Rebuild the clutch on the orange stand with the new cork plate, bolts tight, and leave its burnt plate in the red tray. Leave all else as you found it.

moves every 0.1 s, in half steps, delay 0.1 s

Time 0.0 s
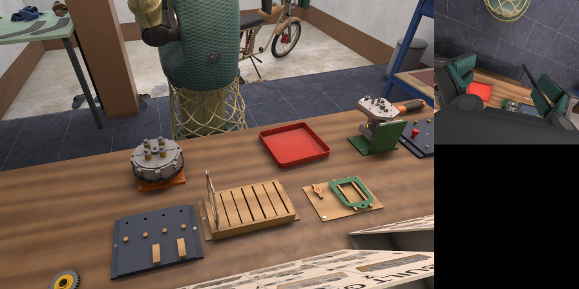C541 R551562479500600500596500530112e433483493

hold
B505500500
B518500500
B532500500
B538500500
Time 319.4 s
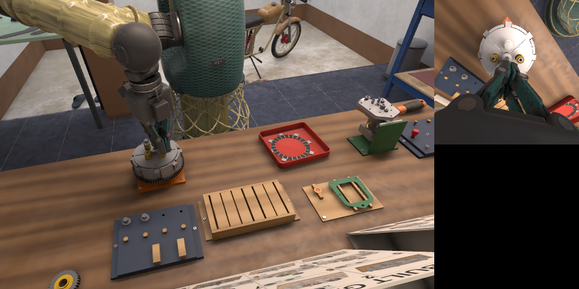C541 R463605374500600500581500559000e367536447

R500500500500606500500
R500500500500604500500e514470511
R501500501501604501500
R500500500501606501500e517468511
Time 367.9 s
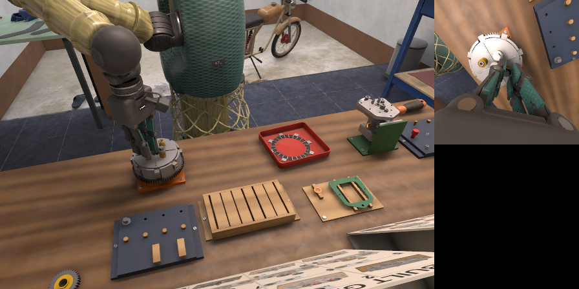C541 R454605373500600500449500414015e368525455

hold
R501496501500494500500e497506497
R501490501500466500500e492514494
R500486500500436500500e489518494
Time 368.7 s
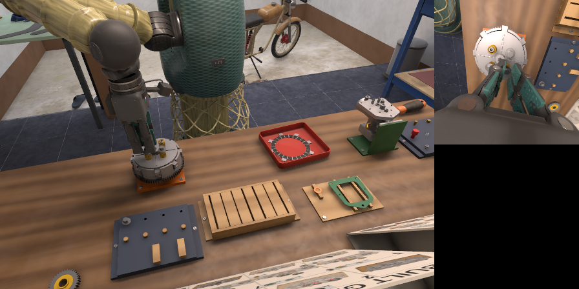C541 R454603373500600500518500402015e365531453

R503498500499392499500
R501500501500394500500e487530490
R501500501500394500500
R500500500500394500500e492526491
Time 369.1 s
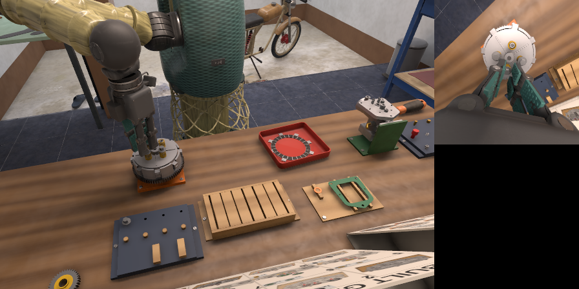C541 R454603373500600500584500445015e362537451

R503498500499394499500
R501500501500394500500e493524493
R501500501500394500500
R500500500500396500500e494524492
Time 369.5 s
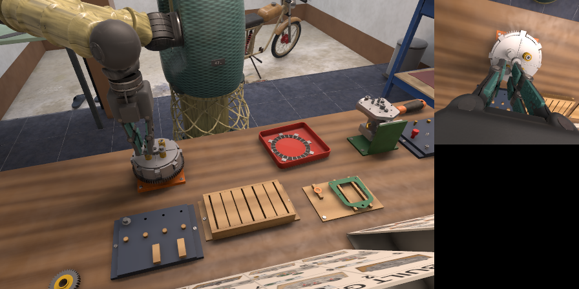C541 R454603373500600500597500522015e361542449

R501498501500398500500
R501500501500400500500e496520493
R503500500499400499500
R500500500500400500500e494518494
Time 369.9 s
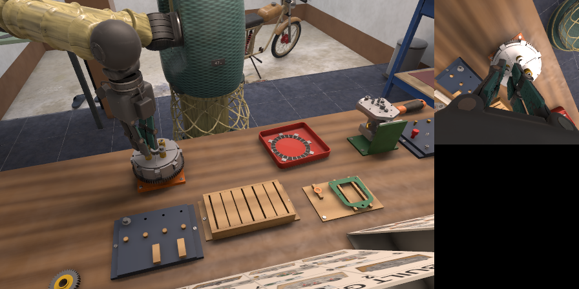C541 R454603373500600500554500584015e360546447

R500500500500400500500
R501500501500398500500e497518494
R501500501500398500500
R501498501499398499500e496518496
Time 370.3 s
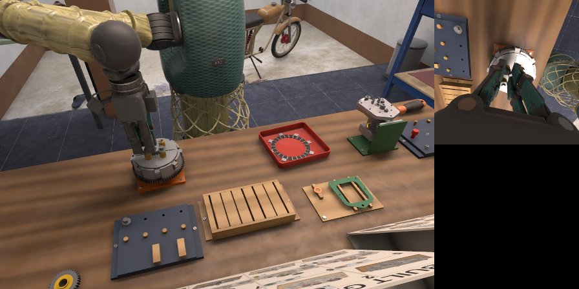C541 R454603373500600500481500598015e359550446

R501498501499398499500
R501500501500400500500e497516494
R501500499500400500500
R501504499500402500500e500514494
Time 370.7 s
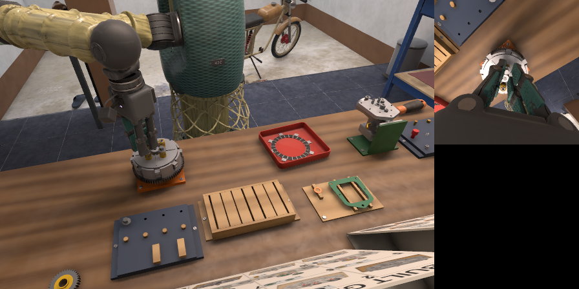C541 R454603373500600500419500558015e358553445

R501510501500410500500
R500512503500430500500
R501508501500464500500e497512497
R501502501500490500485
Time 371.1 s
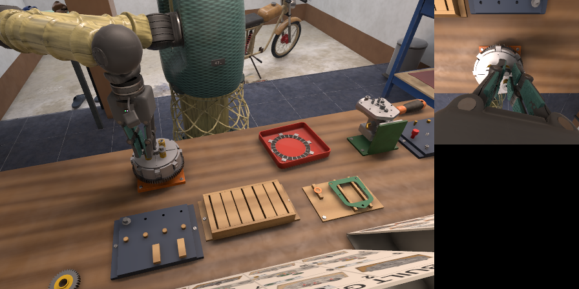C541 R454605373500600500400500503015e358556445

hold
hold
hold
hold
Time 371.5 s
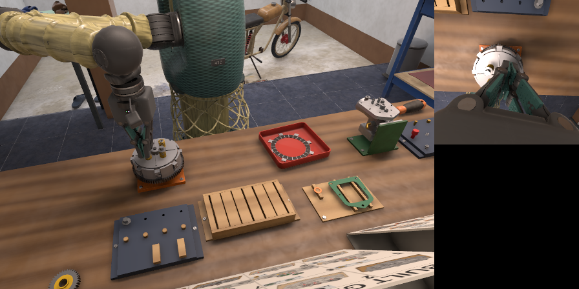C541 R454605373500600500400500502001e358557444

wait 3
R501496501
hold
hold
R501496501500516500500
R501496501500534500500
R501496501500552500500
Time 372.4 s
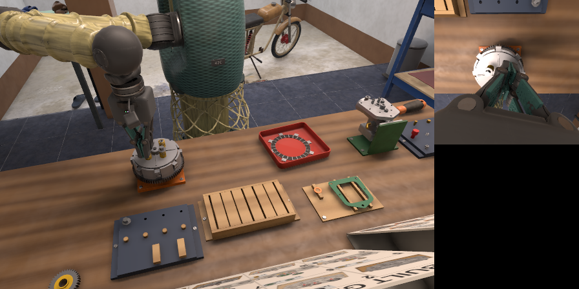C541 R454605373500600500401500510001e358557444

R501496501500568500500e501492501
R501496501500584500500
R501496501500596500500e503488503
R501496501500602500500
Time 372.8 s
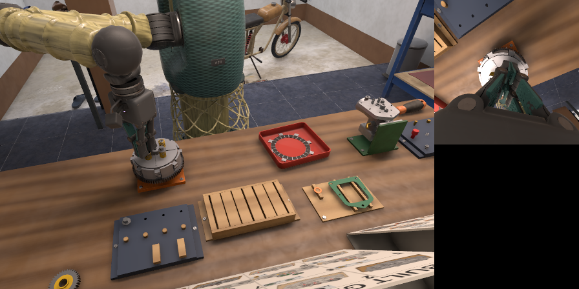C541 R454605373500600500421500561001e358555445

R501496501501604501500e504484504
R501496501501602501500
R501496501500602500500e501488504
R501496501500602500500
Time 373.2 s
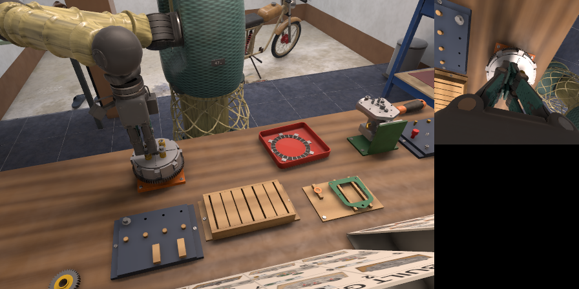C541 R454605373500600500486500599001e358551446

R501496501501602501500e504484504
R501496501501602501500
R501496501501602501500e503484506
R501496501500602503500
